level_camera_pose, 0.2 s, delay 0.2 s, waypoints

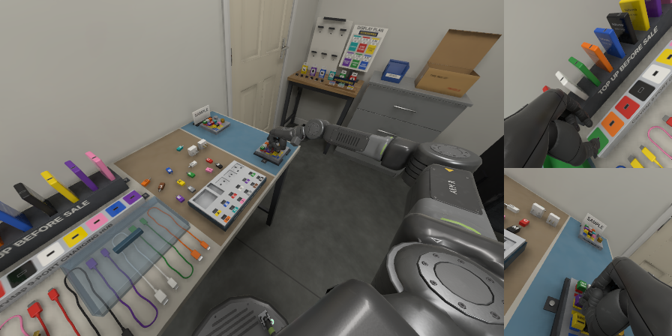R 106 460 576, -27 95 12, -71 -28 65, 0, tips 21 43 81, 18 44 123, 6 44 74, -10 41 66, -22 39 60. L -557 386 -24, 1 100 0, 64 0 -77, 10, tips 15 -29 124, 16 -64 125, 6 -43 74, -10 -40 66, -21 -39 60. Base. Head -29 40. Camera 508, 4 71 70, 100 -5 0
R527615394473595512429472565000t500500500i500500500m500500500r500500500l500500500 L361596244501600500564500423010t500500500i500500500m500500500r500500500l500500500 B500500500 E500500

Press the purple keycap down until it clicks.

R528614393475596510428474565000t500501499i499508503 L361596244500600500564500423010
